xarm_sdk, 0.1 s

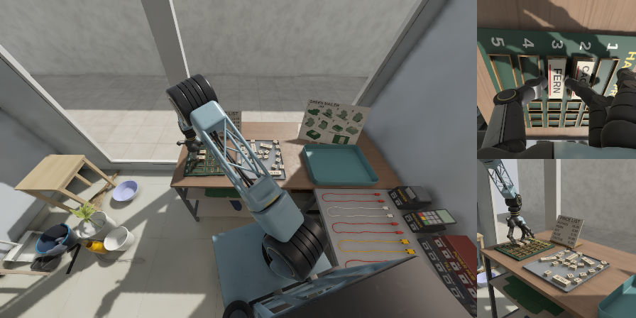R 782 250 47, 3 -2 -100, 97 -26 4, 32, tips 0 -29 176, 30 113 166, 0 26 178, -30 113 166. Camera 13 182 908, 60 -18 -78, -29 -96 0
arm.set_servo_cartesian([781.9, 250.1, 47.2, 177.9, 0.4, 75.1])
arm.set_gripper_position(180)
arm.move_thumb(0.0, -29.3, 176.3)
arm.move_index(30.3, 113.1, 166.1)
arm.move_middle(0.0, 26.2, 178.1)
arm.move_ring(-30.3, 113.1, 165.7)

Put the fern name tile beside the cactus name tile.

arm.set_servo_cartesian([781.9, 250.1, 47.1, 177.9, 0.4, 75.1])
arm.set_gripper_position(196)
arm.move_thumb(0.0, -29.7, 176.2)
arm.move_index(30.3, 120.1, 161.0)
arm.move_middle(0.0, 28.1, 178.1)
arm.move_ring(-30.3, 120.1, 160.6)
